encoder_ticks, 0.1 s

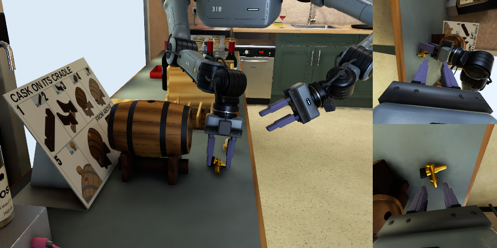R joints 42 -12 -31 51 -13 -82 36, 633 24 40, 25 -6 -97, -15 98 -10, 40. L joints 57 54 -78 91 -24 21 -50, 572 141 144, 32 -84 -45, -8 -49 87, 33. Torso joints 491. Base. Camera 1455 124 464, -91 -21 -36, -22 97 0
2527,1913,1692,2627,1898,1113,2454,40,2694,2664,1162,3085,1769,2289,1476,33,491,0,0,2048

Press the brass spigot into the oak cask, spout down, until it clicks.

2537,1910,1686,2586,1906,1146,2452,40,2694,2663,1162,3084,1769,2289,1476,33,491,0,0,2048
